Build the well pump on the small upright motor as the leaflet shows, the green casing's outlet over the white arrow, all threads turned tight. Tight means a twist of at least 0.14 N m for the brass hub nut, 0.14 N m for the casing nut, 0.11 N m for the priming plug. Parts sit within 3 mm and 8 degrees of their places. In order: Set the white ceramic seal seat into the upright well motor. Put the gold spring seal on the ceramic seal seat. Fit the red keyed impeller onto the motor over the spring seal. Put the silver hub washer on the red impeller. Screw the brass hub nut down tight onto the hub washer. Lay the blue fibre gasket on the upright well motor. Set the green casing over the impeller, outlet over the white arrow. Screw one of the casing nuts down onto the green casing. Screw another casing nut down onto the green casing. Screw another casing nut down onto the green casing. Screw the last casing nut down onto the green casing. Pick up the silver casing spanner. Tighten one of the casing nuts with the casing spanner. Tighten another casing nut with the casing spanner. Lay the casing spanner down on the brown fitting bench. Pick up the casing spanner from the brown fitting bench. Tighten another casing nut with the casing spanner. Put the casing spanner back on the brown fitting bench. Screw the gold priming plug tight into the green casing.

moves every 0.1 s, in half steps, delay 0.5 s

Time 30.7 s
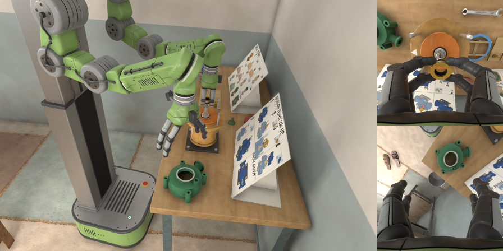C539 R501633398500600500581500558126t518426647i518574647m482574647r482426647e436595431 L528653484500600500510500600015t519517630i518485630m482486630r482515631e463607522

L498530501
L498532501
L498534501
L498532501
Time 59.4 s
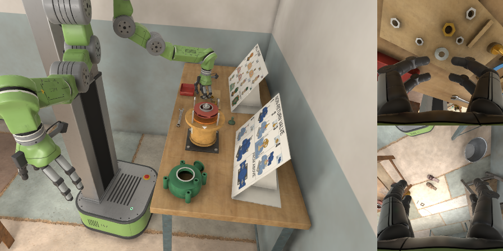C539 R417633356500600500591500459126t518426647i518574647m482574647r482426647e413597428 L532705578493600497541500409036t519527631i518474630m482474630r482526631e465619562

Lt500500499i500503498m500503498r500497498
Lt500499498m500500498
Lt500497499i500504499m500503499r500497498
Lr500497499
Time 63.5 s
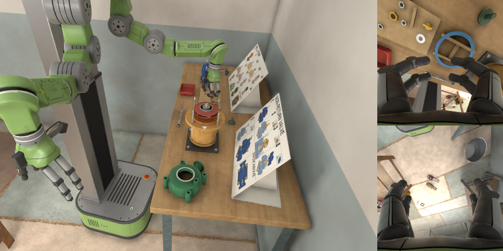C539 R417633356500600500591500459126t518426647i518574647m482574647r482426647e413597428 L538683549493600498528500404036t519526632i518474630m482474631r482526630e467614554

L497512505
hold
hold
L498514501
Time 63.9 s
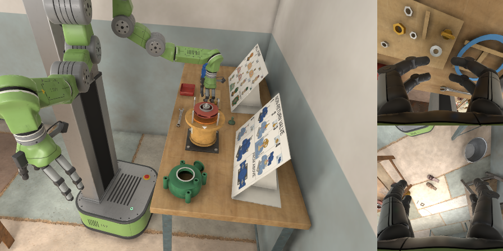C539 R417633356500600500591500459126t518426647i518574647m482574647r482426647e413597428 L536699561493600498517499401035t519526631i518474630m482474631r482526630e466618557

L500530503502502499500
L500532503
L498524501499500498500t500497500i500503500m500503500r500498500
L498514501t500491500i500508500m500508500r500492500
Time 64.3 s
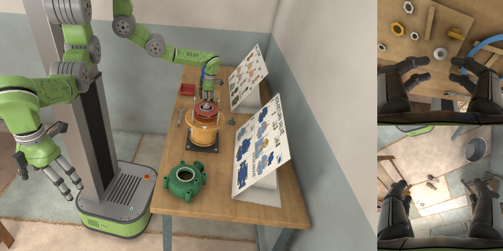C539 R417633356500600500591500459126t518426647i518574647m482574647r482426647e413597428 L535701562493600499516500401035t519526631i518474630m482474631r482526630e465618557

Li500509500m500509500r500491500
Lt500500499i500502500m500503499r500497499
Lt500500498i500503498m500503497r500497498
Lm500501498
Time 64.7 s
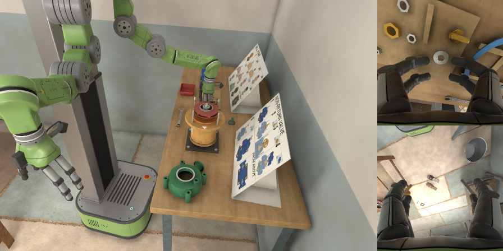C539 R417633356500600500591500459126t518426647i518574647m482574647r482426647e413597428 L535707562493600499515500401035t519526631i518474630m482474631r482526630e467620557

Lt500497500i500504499m500503499r500497499
hold
hold
Lt500496499i500505499m500502500r500498500
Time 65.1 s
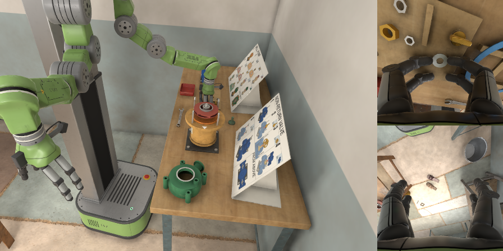C539 R417633356500600500591500459126t518426647i518574647m482574647r482426647e413597428 L535708562494600499516500401024t519520630i518480630m482481630r482519630e467620557

hold
hold
L498500501m500501500
L498498501
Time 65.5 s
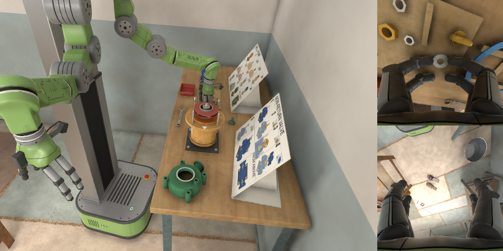C539 R417633356500600500591500459126t518426647i518574647m482574647r482426647e413597428 L535708562494600499516500401023t519520630i518481629m482484628r482516628e467620557

L498496501
L498494501t499497499i500504499m500499501r500501501
L498490501i500503499m500498501r500502501
L498484501t500498499
L497474497
L499462490
L512446474
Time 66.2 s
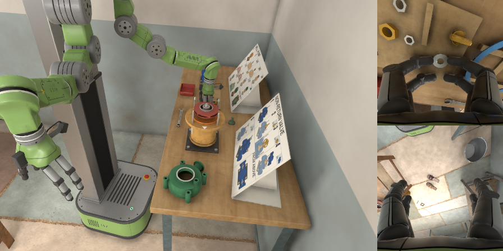C539 R417633356500600500591500459126t518426647i518574647m482574647r482426647e413597428 L535708562494600499516500401022t519519630i518481630m482486628r482515628e467620557

L521436455
L515428439
L505422427t500496499i500505499m500502500r500498500
L494422420
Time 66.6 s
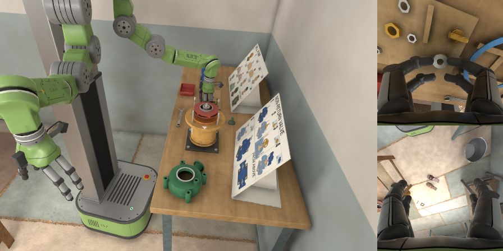C539 R417633356500600500591500459126t518426647i518574647m482574647r482426647e413597428 L535703561494600499516500401022t519519630i518481630m482484629r482516629e465619557

L487422421i500506498m500503499r500497499
L484420421t500496498i500507497
L481422424r500498499
L478422423
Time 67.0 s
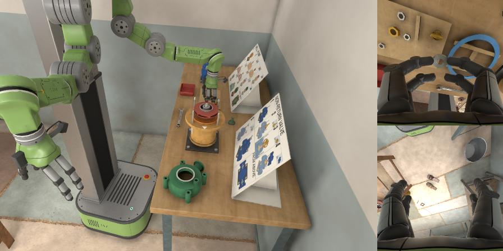C539 R417633356500600500591500459126t518426647i518574647m482574647r482426647e413597428 L539689550494600499516500401021t519519630i518481630m482484629r482516629e466614553

L474426422
L469434416
L464446410
L465462403
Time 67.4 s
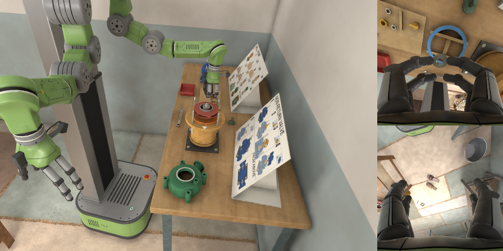C539 R417633356500600500591500459126t518426647i518574647m482574647r482426647e413597428 L536671532495600499516500401021t519518631i518481631m482487629r482514629e464610548

L470478399
L478490402
L485496413
L489498433
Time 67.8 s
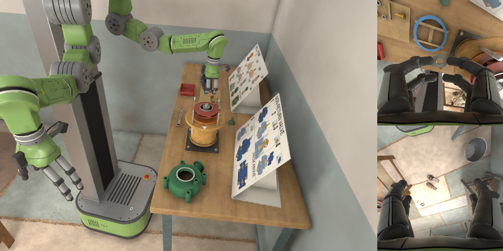C539 R417633356500600500591500459126t518426647i518574647m482574647r482426647e413597428 L530656514494600499516500401021t519518631i518481631m482487628r482513628e463604542

L492500454
L494500478
L496498495
hold
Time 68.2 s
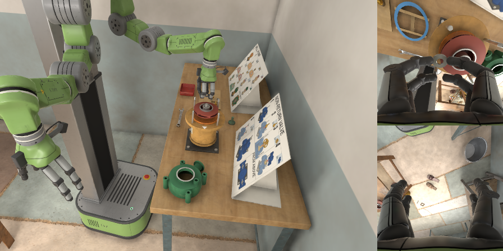C539 R417633356500600500591500459126t518426647i518574647m482574647r482426647e413597428 L525652492494600500516501401021t519518631i518481631m482487628r482513628e466603533

hold
hold
hold
L503506500
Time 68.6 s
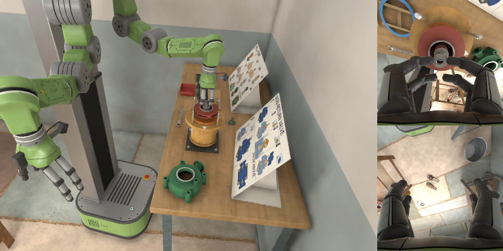C539 R417634356500600500591500459126t518426647i518574647m482574647r482426647e413597429 L524652483493600499516500401021t519518631i518481631m482487628r482513628e467602530

L504514502
L503518503
L500518503
L498516501500500500500
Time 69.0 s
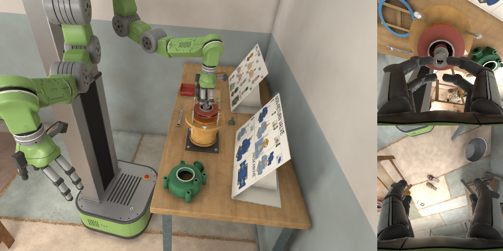C539 R417633356500600500591500459126t518426647i518574647m482574647r482426647e413597428 L524652483494600499516500401021t519518631i518481631m482487628r482513628e467602530

L498514501
hold
hold
hold
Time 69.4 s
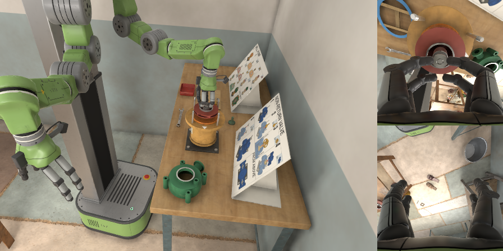C539 R417633356500600500591500459126t518426647i518574647m482574647r482426647e413597428 L524656483493600499516500401021t519518631i518481631m482487628r482513628e467604530

Lt500497499i500505498
Lt500499499i500502499
Lt500501500i500499500m500499500r500501500
Lt500502500m500498500r500502500
L498502504t500503500i500498500m500497500r500503500
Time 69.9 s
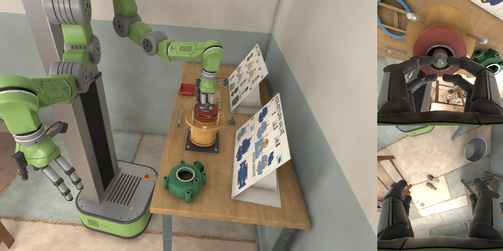C539 R417633356500600500591500459126t518426647i518574647m482574647r482426647e413597428 L525657483494600499516500401021t519518631i518481631m482487628r482513628e468605530

Lt500503500i500497500m500497500r500503500
Lt500506501i500493500m500493500r500507500
Lt500506501m500493501r500507501
L498498501t500502501i500498501m500494502r500507502
Lt500499500m500496502
Li500502500
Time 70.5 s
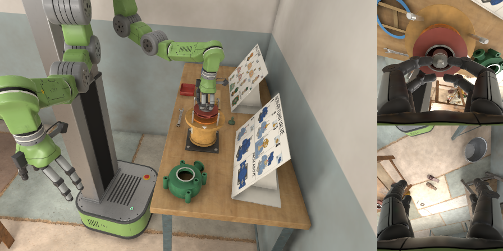C539 R417633356500600500591500459126t518426647i518574647m482574647r482426647e413597428 L524658483493600499516500401025t519521630i518479630m482484628r482515628e467605530

hold
hold
hold
L500476503500498500500t500498500i500502500m500502500r500499500
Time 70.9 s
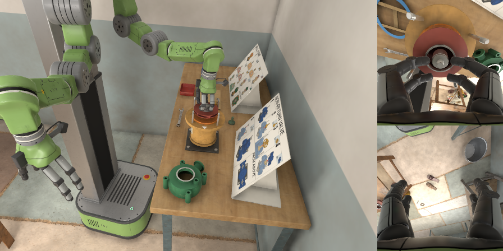C539 R417633356500600500591500459126t518426647i518574647m482574647r482426647e413597428 L524658483493600499516500401034t519525631i518475631m482477630r482523630e467605530

L499454508500488500500t500496498i500505498m500506498r500495498
L504454531498462501500t500499500i500501500m500502500r500499500
L510472557498432504500t500497498i500505498m500505498r500495498
L515502578498412504500t500501501i500499501m500498501r500501501
L518528588500402503500
L517538586498400504500e482536543
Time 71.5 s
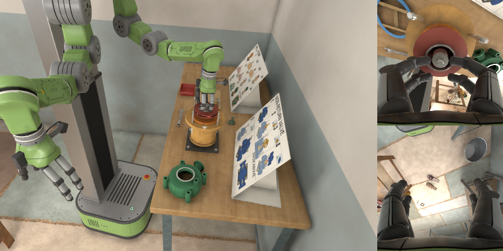C539 R417633356500600500591500459126t518426647i518574647m482574647r482426647e413597428 L525654483493600499517500402030t519523631i518477630m482477631r482523630e468603530

L516536579497400503500
L514534573498398501500
L515534569498398501500
L517532565497398500500
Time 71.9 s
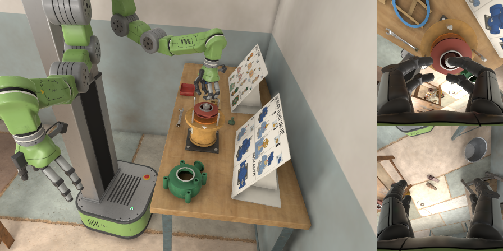C539 R417633356500600501591500459126t518426647i518574647m482574647r482426647e413597428 L527651496494600494566499425025t519521630i518480630m482480630r482520629e465608538

L518532564497400497500
L516532563497398497500
L516530563499398498500
L513530563499398498500
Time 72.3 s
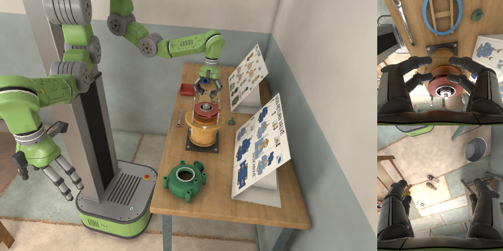C539 R417633356500600500591500459126t518426647i518574647m482574647r482426647e413597428 L531659512499599488600500492027t519522631i518478630m482478631r482522630e461616546

L511528562499400496500
L510528563499398496500
L510530563499398496500
L507530563502398496500
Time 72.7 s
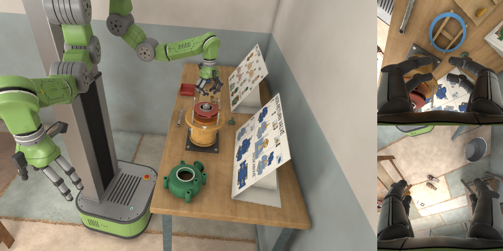C539 R417633356500600500591500459126t518426647i518574647m482574647r482426647e413597428 L535667526509599489577500564027t519522631i518478630m482478631r482522630e456623550

L506530564502398496500
L507530566502398496500
L508532567503398497500
L511534570503398497500
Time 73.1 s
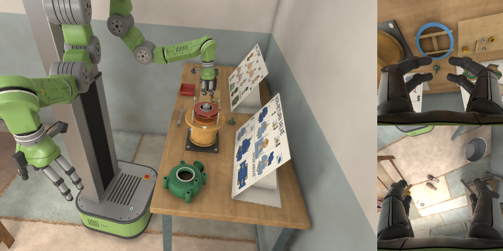C539 R417633356500600500591500459126t518426647i518574647m482574647r482426647e413597428 L538673540517599498510500599028t519522631i518478630m482478631r482522630e453627552

L516536573505398496500
L517538578506400498500
L517540583504400499500
L518542585504408499500
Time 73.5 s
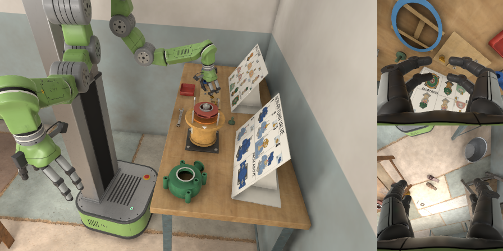C539 R417633356500600500591500459126t518426647i518574647m482574647r482426647e413597428 L540680554515598512438500579028t519522631i518478630m482478631r482522630e455629553

L519542582504422499500
L513538560502448499500
L506532534500474497500
L500518516
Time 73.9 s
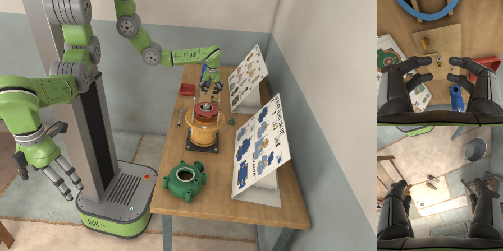C539 R417633356500600500591500459126t518426647i518574647m482574647r482426647e413597428 L543689571502597522401499513028t519522631i518478630m482478631r482522630e467627556

L498504504502498499500
hold
hold
hold
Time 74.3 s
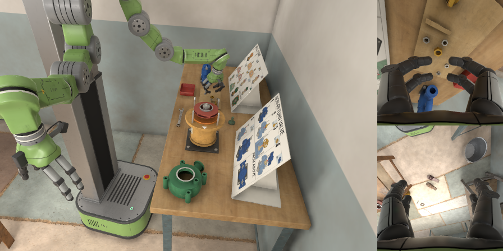C539 R417633356500600500591500459126t518426647i518574647m482574647r482426647e413597428 L547698586490597522407499464028t519522631i518478630m482478631r482522630e478623561

hold
L498516501
L496532501499500498500
L496534501
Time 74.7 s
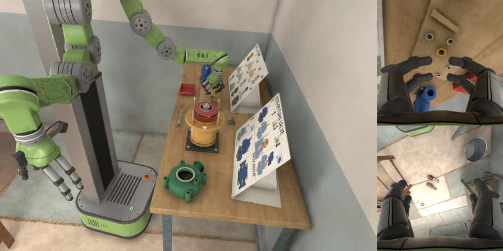C539 R417633356500600500591500459126t518426647i518574647m482574647r482426647e412597428 L547699587490597523408500461028t519522631i518478630m482478631r482522630e478623561

L497526500t500496500i500503500m500503500r500498500
L497514500t500494500i500508500m500505500r500492500
Li500505500m500505500r500496501
L498500501i500505500m500505500r500495500
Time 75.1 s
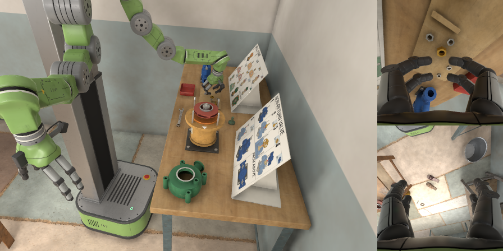C539 R417633356500600500591500459126t518426647i518574647m482574647r482426647e413597428 L547702587490597523408500462028t519522631i518478630m482478631r482522630e479623562

Lt500503500i500500501m500505500r500495500
Lt500502500i500501500m500501500r500499500
Lt500499499i500504498m500503498r500497498
Lt500494498i500509496m500508496r500492496
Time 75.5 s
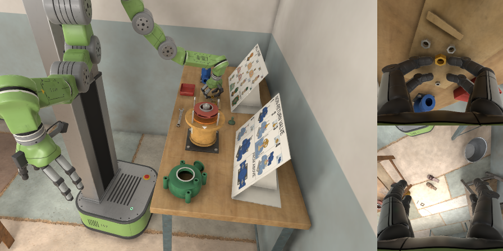C539 R417633356500600500591500459126t518426647i518574647m482574647r482426647e413597428 L546707587491597522408500461019t519517630i518482630m482481631r482518630e479623562

Lt500492497i500511495m500510495r500490495
hold
Lt500492497i500511496m500505498r500495498
Lt500495498i500508497m500500501r500500501
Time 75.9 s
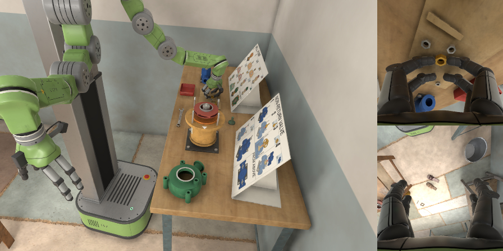C539 R417633356500600500591500459126t518426647i518574647m482574647r482426647e413597428 L546707587491597522408500461018t519518630i518484630m482486631r482514631e479623562

Lt500497499i500505498m500498502r500502502
hold
Lm500498501r500502501
Li500505498
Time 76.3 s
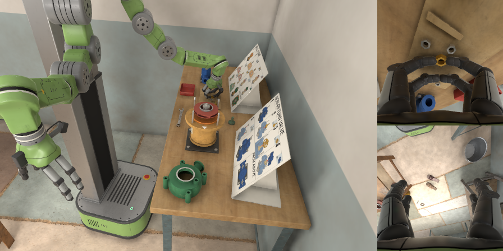C539 R417633356500600500591500459126t518426647i518574647m482574647r482426647e413597428 L546707587491597522408500462014t519516630i518486630m482493627r482506627e479623562

hold
L498498501
L498496501
L498492501
L498488501
L497486500
L496474495
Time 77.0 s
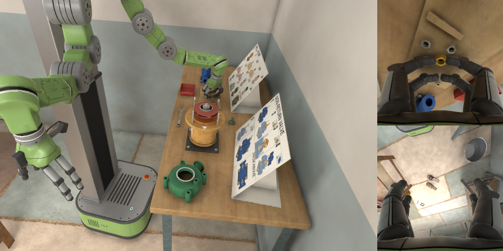C539 R417633356500600500591500459126t518426647i518574647m482574647r482426647e413597428 L546707587491597522408500461014t519516630i518486631m482491629r482509629e479623562

L497460487498502501500
L494446466498506501500i500506498
L488436444500510500500i500507497m500501499r500499499
L485430425500514500500t499495498i500508496m500502499r500498499
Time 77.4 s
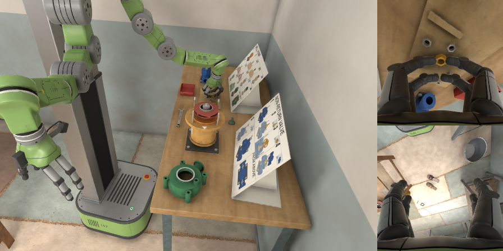C539 R417633356500600500591500459126t518426647i518574647m482574647r482426647e413597428 L546705587491597522408500461014t519516630i518486631m482491629r482509629e478623562

L483428414501516502500i500509496m500503499r500497499
L483426411500520503500t500494497i500509495m500503498r500497498
L482426412500522503500i500510495
L482428412500524503500i500509495m500502499r500498499
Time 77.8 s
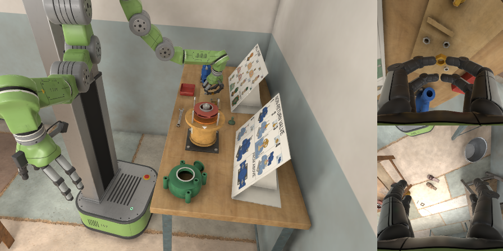C539 R417633356500600500591500459126t518426647i518574647m482574647r482426647e413597428 L546695582492597522407500464014t519516631i518486631m482491629r482509629e473625558

L483428411498524501500i500508496m500501500r500499500
L483426411498526501500
L483426411500526503500
L482434407500526503500t500495498
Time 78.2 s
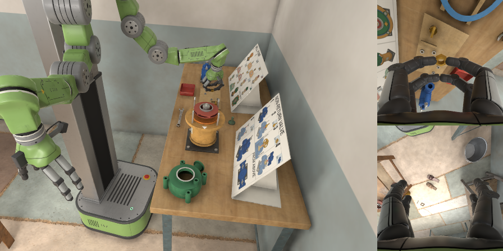C539 R417633356500600500591500459126t518426647i518574647m482574647r482426647e413597428 L542679563495597523403501478014t518516631i518486631m482493627r482507627e468625552

L481442402500526503500i500507497m500500501r500500501
L479456397500524500500
L480468392500524500500t500496498
L479482391498522501500i500506497m500499500r500501500
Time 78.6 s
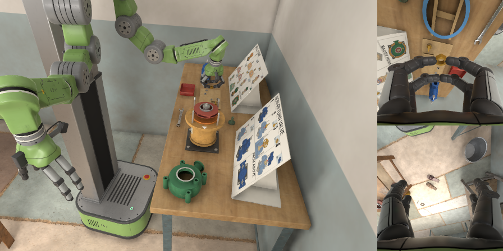C539 R417633356500600500591500459126t518426647i518574647m482574647r482426647e413597428 L539663544500597524400501497014t519516631i518486630m482493628r482507628e466621546

L479490391498520501500t500497498i500505498m500498500
L479496397498516501500
L481498408498514501500m500499500r500501500
L486498430497510500500t499495497i500507496m500501499r500499499
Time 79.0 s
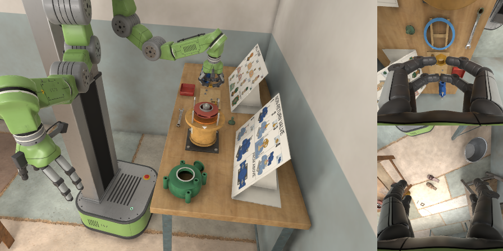C539 R417633356500600500591500459126t518426647i518574647m482574647r482426647e413597428 L535652521505597524401501516014t519516631i518486631m482492629r482507629e467614538

L489498451497506500500i500508496m500503499r500498499
L493498477t500494497m500503498r500497498
Lt500496498i500507497m500501500r500499500
Lt500497499i500504498m500498501r500503501
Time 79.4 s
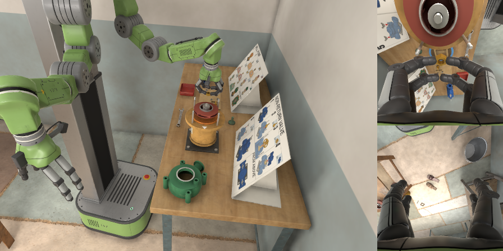C539 R417633356500600500591500459126t518426647i518574647m482574647r482426647e413597428 L531650497507597524404500529014t519517631i518486631m482491629r482508629e469612527

hold
Lm500498501
hold
L498504501
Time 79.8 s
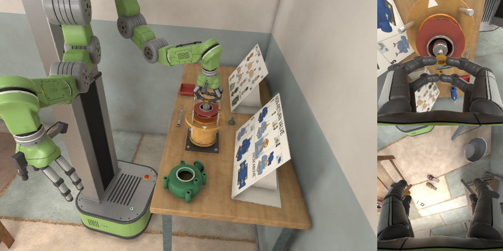C539 R417634356500600500591500459126t518426647i518574647m482574647r482426647e413597429 L530650488508597523406500533014t518516630i518486631m482493628r482507627e469611523

L500510503
L500516503i500505498r500499500
L500518503
L500514503e499504498
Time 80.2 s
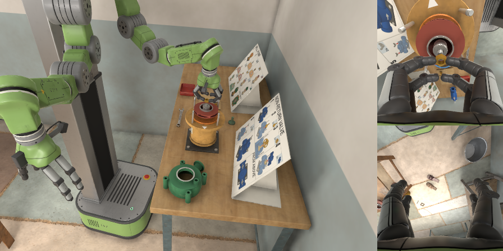C539 R417633356500600500591500459126t518426647i518574647m482574647r482426647e413597428 L530650488508597522406500533015t518517631i518486631m482490629r482510629e469611524

Le499498498
Lt500496498i499506497m500502499r500499499
Lt500495498i499508497m500503499r500498499
Lt500494497i499509496m500504498r500497498
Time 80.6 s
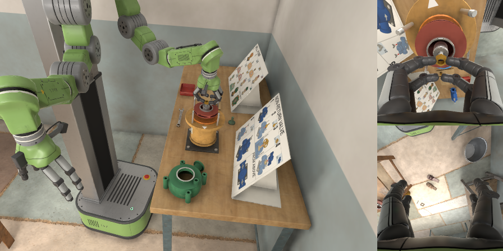C539 R417633356500600500591500459126t518426647i518574647m482574647r482426647e413597428 L530654488508597522406500533015t518517631i518486631m482490629r482509629e469614524

L501500502502526499500t500492496i499512494m500506496r500494497
L506500498502572499500t500491495i499513493m500506496r500493496
L508500493500604500500i499513493r500494497
L505500490500616500500t501492496i499512494r500495498
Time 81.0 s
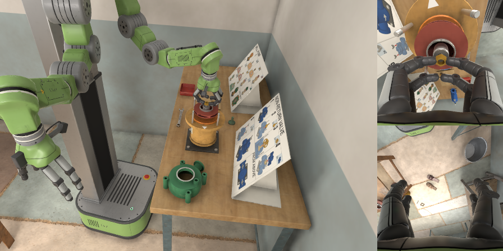C539 R417633356500600500591500459126t518426647i518574647m482574647r482426647e413597429 L530654488508597522406500533014t518516630i518486630m482492628r482508628e469613524

L504500489500618500500i499512494m500504498r500496498
L499500487500616500500
L497500487499616498500t500493497i499511494m500503498r500497498
L492500488499618498500i499511495r500497499
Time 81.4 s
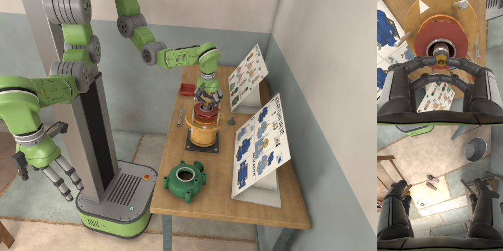C539 R417633356500600500591500459126t518426647i518574647m482574647r482426647e413597429 L532654487517597517430500571013t518516630i518486630m482494627r482506627e466616526

L489500491500616500500t499494497i499510495m500502499r500498499
L488502492500616500500i499510495
L485502495500616500500i499510495
L482500497499616498500t500495497i499509495m500501499r500499499
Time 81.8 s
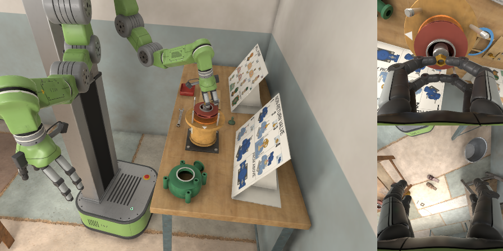C539 R417633356500600500591500459126t518426647i518574647m482574647r482426647e413597428 L533654483524597497510500600013t519516630i518486630m482493627r482506627e462619532

L482500500499616498500i499509496
L483500505500616500500i499509496
L482500507500616500500t501493497i499509495m500502499r500498499
L484500512500616500500i499510495m500503499r500497499
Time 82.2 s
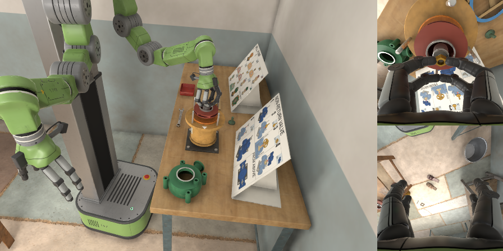C539 R417633356500600500591500459126t518426647i518574647m482574647r482426647e412597428 L530654480513597480583500556013t518516630i518486630m482493627r482506627e463619535

L486500515500616500500i499510495
L489500518500616500500i499510495
L492500518500616500500i499510495
L496500520500616500500i499510496
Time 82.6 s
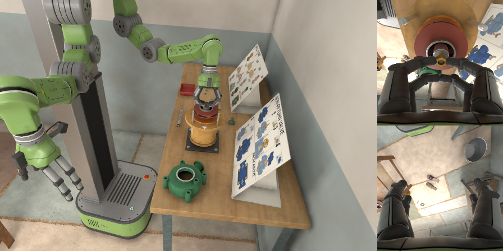C539 R417634356500600500591500459126t518426647i518574647m482574647r482426647e412597428 L526655479494597477596500473014t518516630i518487630m482493627r482506627e467614534

L499500520501616502500i499510496r500498499
L501500520501614502500i499509496
L506500519500614500500i499509495m500502499
L509500516500616500500i499509495
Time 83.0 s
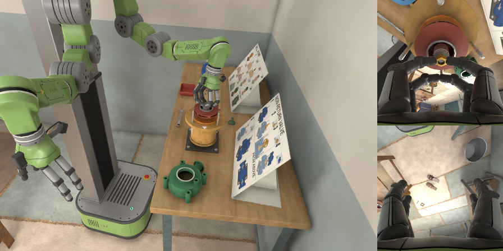C539 R417633356500600500591500459126t518426647i518574647m482574647r482426647e412597429 L524655482479597490541500409013t519516630i518487630m482493628r482506627e473604530

L508500512500590500500i499509495
L504500507500542500500i499509496
Li499509496
hold
